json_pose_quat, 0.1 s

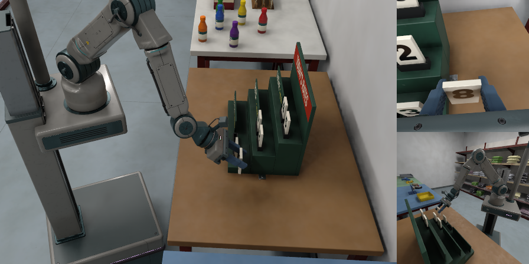R 464 -451 116, 73 -32 -60, -40 -92 0, 46. Base. Camera 38 -1204 1017, 26 69 -68, 94 -35 0
{"arm": {"position": [0.464, -0.451, 0.116], "rotation": [0.093, 0.874, -0.183, 0.440], "gripper": 0.046}, "base": [0.000, 0.000, 0.000]}

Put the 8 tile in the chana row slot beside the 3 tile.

{"arm": {"position": [0.478, -0.420, 0.162], "rotation": [0.092, 0.875, -0.183, 0.440], "gripper": 0.039}}
